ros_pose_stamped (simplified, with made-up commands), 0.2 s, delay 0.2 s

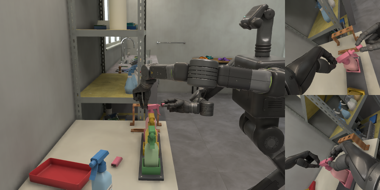R 437 -101 188, 92 39 0, 39 -92 -1, 7, tips 15 34 124, 24 55 126, 6 56 125, -10 43 56, -22 42 51. L 541 -43 196, -1 0 -100, -44 90 1, 0, tips 15 -43 124, 24 -50 125, 7 -53 125, -10 -41 60, -21 -41 54. Base. Camera 514 1098 564, 3 -96 -26, -100 -3 0
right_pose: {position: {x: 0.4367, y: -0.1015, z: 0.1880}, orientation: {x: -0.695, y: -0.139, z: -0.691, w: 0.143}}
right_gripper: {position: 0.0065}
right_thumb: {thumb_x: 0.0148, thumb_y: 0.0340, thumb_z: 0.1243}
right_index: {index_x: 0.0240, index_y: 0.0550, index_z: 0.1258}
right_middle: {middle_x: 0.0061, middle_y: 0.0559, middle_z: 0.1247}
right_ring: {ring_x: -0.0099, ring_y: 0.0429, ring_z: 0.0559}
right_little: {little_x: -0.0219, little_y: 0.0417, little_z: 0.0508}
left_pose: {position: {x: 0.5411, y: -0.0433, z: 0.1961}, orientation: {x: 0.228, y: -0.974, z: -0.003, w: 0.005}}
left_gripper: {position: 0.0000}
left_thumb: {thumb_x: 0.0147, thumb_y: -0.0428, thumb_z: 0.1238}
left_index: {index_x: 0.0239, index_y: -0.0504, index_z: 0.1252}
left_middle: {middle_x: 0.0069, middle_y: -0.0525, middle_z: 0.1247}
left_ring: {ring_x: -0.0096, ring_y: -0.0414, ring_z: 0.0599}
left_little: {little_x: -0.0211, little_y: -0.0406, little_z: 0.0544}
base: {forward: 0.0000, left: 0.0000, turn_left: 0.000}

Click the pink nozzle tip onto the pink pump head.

right_pose: {position: {x: 0.4359, y: -0.1013, z: 0.1871}, orientation: {x: -0.695, y: -0.140, z: -0.690, w: 0.144}}
right_gripper: {position: 0.0000}
right_thumb: {thumb_x: 0.0169, thumb_y: 0.0538, thumb_z: 0.1174}
right_index: {index_x: 0.0219, index_y: 0.0439, index_z: 0.1214}
right_middle: {middle_x: 0.0057, middle_y: 0.0478, middle_z: 0.1209}
right_ring: {ring_x: -0.0100, ring_y: 0.0432, ring_z: 0.0558}
right_little: {little_x: -0.0214, little_y: 0.0415, little_z: 0.0510}
left_pose: {position: {x: 0.5420, y: -0.0469, z: 0.1915}, orientation: {x: 0.225, y: -0.974, z: 0.000, w: 0.003}}
left_thumb: {thumb_x: 0.0153, thumb_y: -0.0459, thumb_z: 0.1225}
left_index: {index_x: 0.0231, index_y: -0.0479, index_z: 0.1243}
left_middle: {middle_x: 0.0066, middle_y: -0.0510, middle_z: 0.1243}
left_ring: {ring_x: -0.0096, ring_y: -0.0414, ring_z: 0.0608}
left_little: {little_x: -0.0207, little_y: -0.0407, little_z: 0.0545}
base: {forward: 0.0001, left: 0.0001, turn_left: 0.000}
